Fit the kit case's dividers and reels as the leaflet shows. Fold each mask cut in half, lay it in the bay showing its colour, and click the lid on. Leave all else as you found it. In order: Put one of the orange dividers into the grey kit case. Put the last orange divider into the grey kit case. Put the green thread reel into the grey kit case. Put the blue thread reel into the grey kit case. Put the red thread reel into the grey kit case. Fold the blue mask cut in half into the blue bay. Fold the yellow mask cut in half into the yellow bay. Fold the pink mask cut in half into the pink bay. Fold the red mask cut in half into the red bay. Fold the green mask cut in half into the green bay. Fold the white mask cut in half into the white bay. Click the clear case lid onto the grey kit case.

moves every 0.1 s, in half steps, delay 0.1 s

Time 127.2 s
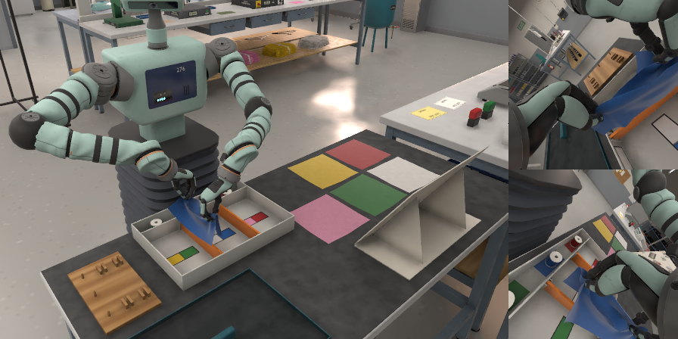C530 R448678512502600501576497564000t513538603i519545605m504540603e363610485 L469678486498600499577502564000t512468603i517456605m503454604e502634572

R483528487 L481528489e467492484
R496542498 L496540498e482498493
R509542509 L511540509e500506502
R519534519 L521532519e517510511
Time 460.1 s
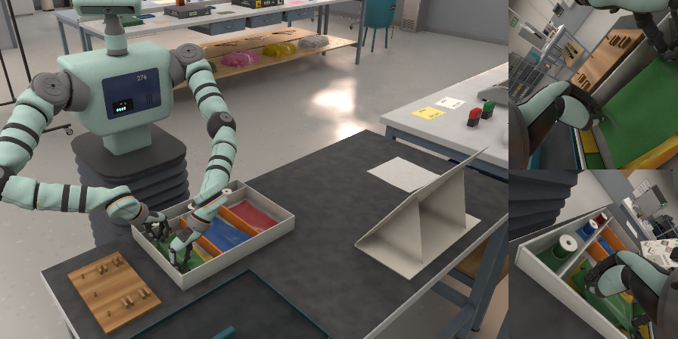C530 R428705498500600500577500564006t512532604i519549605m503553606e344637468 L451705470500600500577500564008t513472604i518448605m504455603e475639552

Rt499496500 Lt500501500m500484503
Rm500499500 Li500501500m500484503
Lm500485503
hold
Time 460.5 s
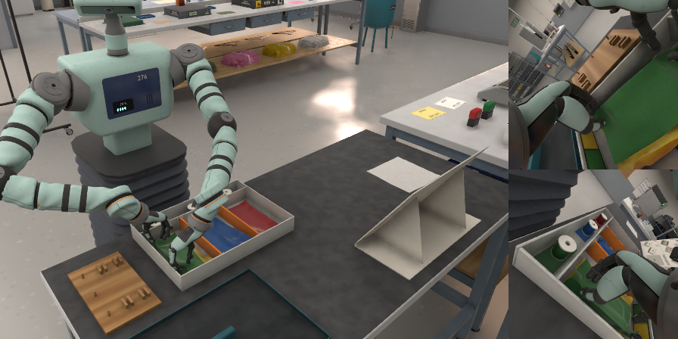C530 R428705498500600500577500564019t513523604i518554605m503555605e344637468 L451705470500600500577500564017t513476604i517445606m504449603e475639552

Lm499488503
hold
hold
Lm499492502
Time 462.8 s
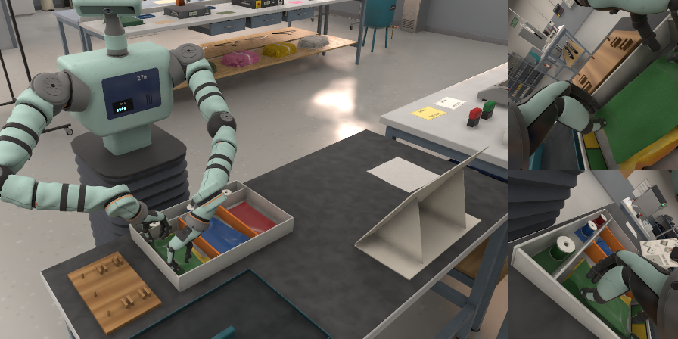C530 R428703497500600500577500564018t512524604i518554605m503555605e344636468 L450703469500600500577500564019t513476604i518446606m503445605e475638552

R498482502500502500500 L496480502m500498501
R500476504 L500476504m500501500
R502472506 L504472506m500503500
R504470508 L504470506m500503499
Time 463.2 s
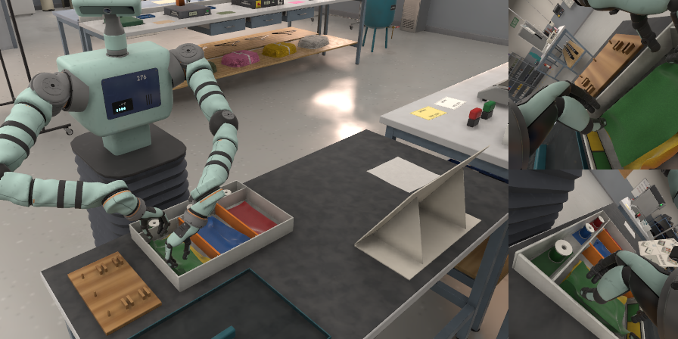C530 R427699497500600500578500563018t512524604i518554605m503555605e343634467 L450699469501600500577500564020t513476604i518446606m503443606e477637552

R504468508 L504468506
R504466508 L506464506
R505466510 L506464506e518478499
R505466510 L506466506
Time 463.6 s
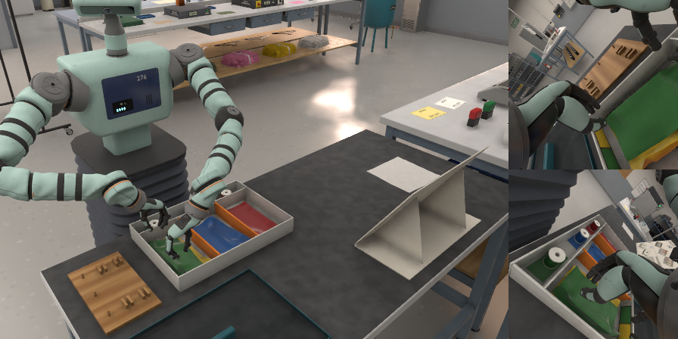C530 R428693498500600500578500563018t512524604i518554605m503555605e343630466 L451693470501600500577500564018t513476604i518446606m503446605e481634553

R504466508 L506466508
R502476506 L504474506
hold
hold
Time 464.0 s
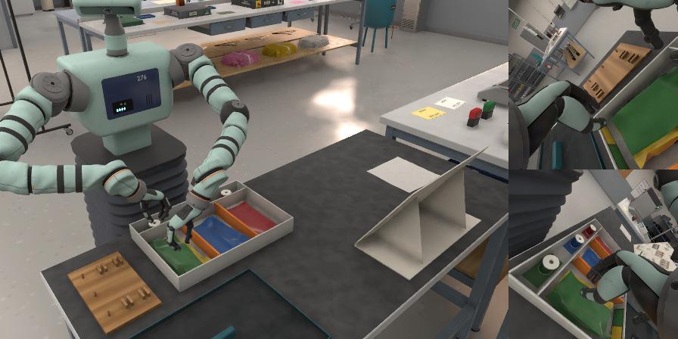C530 R429687499500600500578500563018t512524604i518554605m503555605e344627464 L452687470501600500577500564018t513476604i518446606m503446605e485630554

hold
hold
B500504500
B500511500
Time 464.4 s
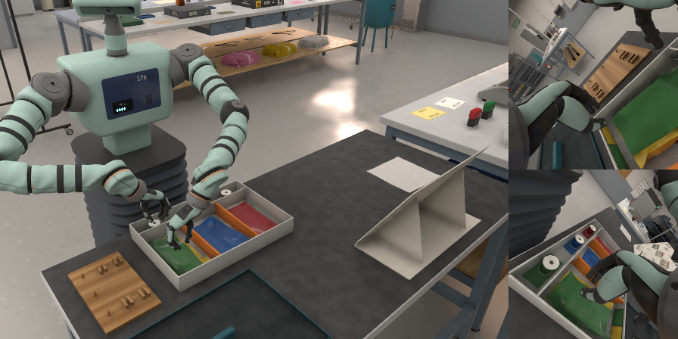C530 R429687499500600500578500563018t512524604i518554605m503555605e344627464 L452687470500600500577500564018t513476604i518446606m503446605e485630553

R504496506 B500517500
B501523500
B501530500
B501536500
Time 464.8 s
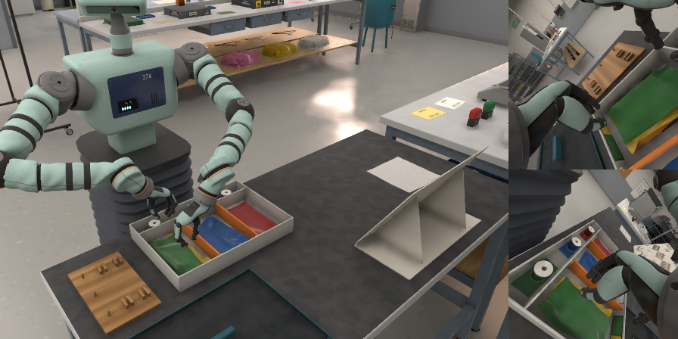C530 R434687503500600500578500563018t512524604i518554605m503555605e350627469 L457687475501600500577499564018t513476604i518446606m503446605e491630558

B501541500
B501547500
B501552500
B501555501
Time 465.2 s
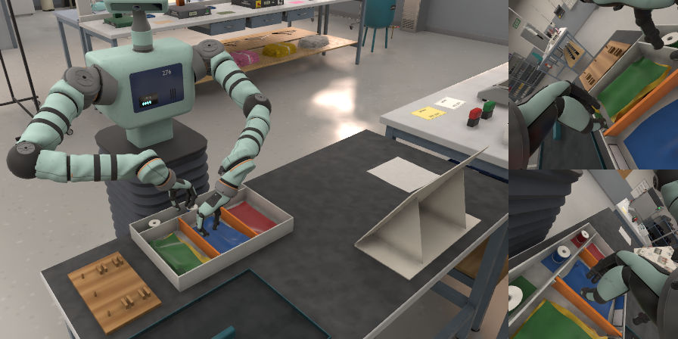C530 R449687515500600500578500563018t512524604i518554605m503555605e364627480 L472687486501600500577499564018t513476604i518446606m503446605e505630570

L502496506 B501559501
B502563500
B502566500
B501568500
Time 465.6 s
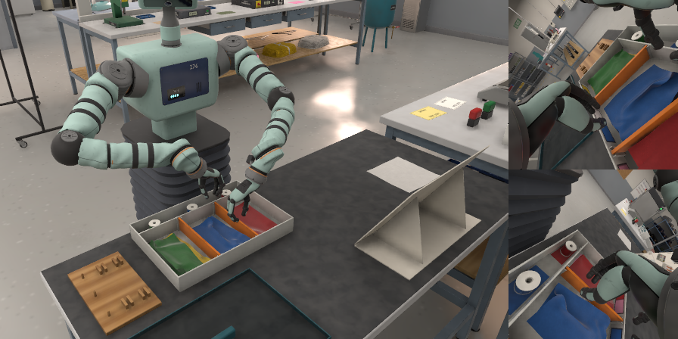C530 R469687531500600500578500563018t512524604i518554605m503555605e384627497 L492687503501600500577500564018t513476604i518446606m503446605e525630586

B501570500
B502571501
B502571501
B502571500
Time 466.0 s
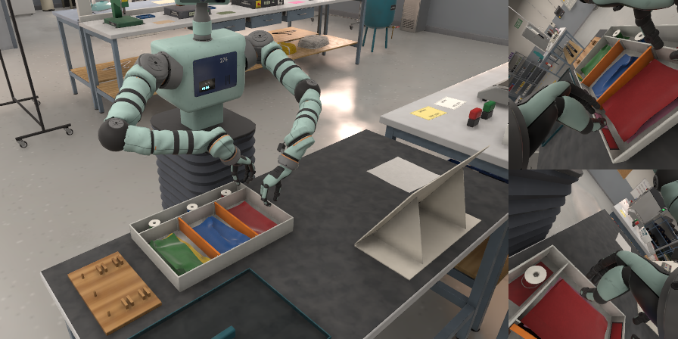C530 R493687551500600500578500563018t512524604i518554605m503555605e408627516 L516687523500600500577500564018t513476604i518446606m503446605e549630606

B502570500
B501569500
B501567500
B502564500
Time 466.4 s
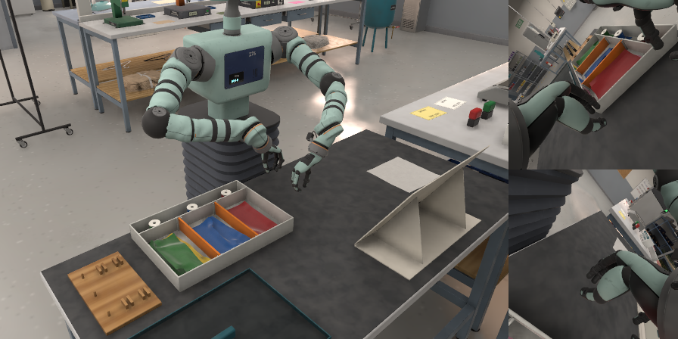C530 R518687571500600500578500563018t512524604i518554605m503555605e433627536 L541687542500600500577500564018t513476604i518446606m503446605e574630626

B502561501
B501557501
B501552500
B501548500
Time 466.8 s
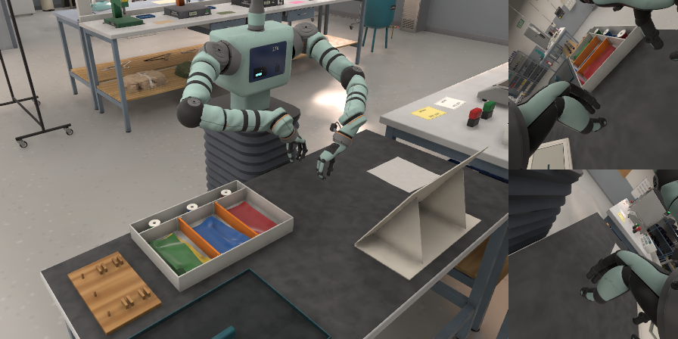C530 R540687588500600500577500563018t512524604i518554605m503555605e454627553 L563687560500600500577500564018t513476604i518446606m503446605e595630643

B501543500
B501538500
B501532500
B501526500
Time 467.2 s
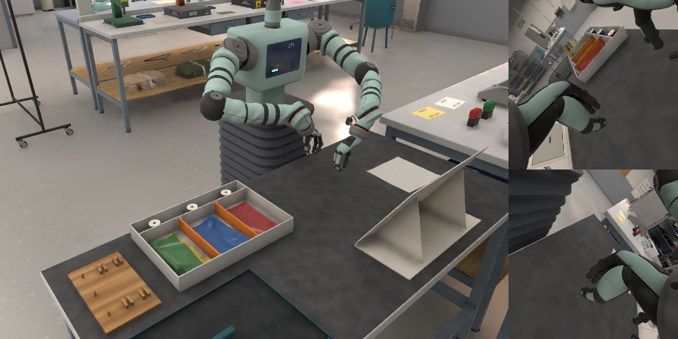C530 R555687601500600500577500563018t512524604i518554605m503555605e469627566 L578686572500600500577500564018t513476604i518446606m503446605e610630656

B500519500
B500513500
B500506500
hold
